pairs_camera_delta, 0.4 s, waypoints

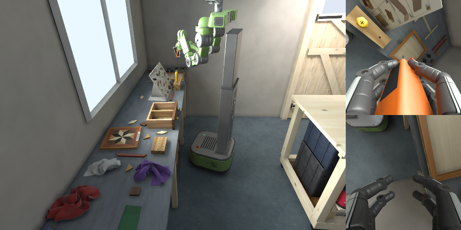R 227 -615 2533, 9 87 49, -92 -12 38, 36, tips 19 -26 147, 18 26 147, -18 26 147, -18 -26 146. L 59 -641 2164, -12 53 84, -60 -71 36, 15, tips 20 14 144, 18 -17 145, -18 -19 145, -18 18 145. Base. Camera 1729, -5 -86 -51

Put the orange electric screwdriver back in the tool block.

R: position x=+0 y=+0 z=-1 grip=+1 thumb thumb_x=+0 thumb_y=+0 thumb_z=+0 index index_x=+0 index_y=+0 index_z=+0 middle middle_x=+0 middle_y=+0 middle_z=+0 ring ring_x=+0 ring_y=+0 ring_z=+0 | L: position x=-9 y=+99 z=+47 rotation rx=-25.8 ry=+4.3 rz=-7.8 grip=-15 thumb thumb_x=-2 thumb_y=-30 thumb_z=-19 index index_x=-2 index_y=+45 index_z=-33 middle middle_x=-2 middle_y=+47 middle_z=-34 ring ring_x=+0 ring_y=-47 ring_z=-34
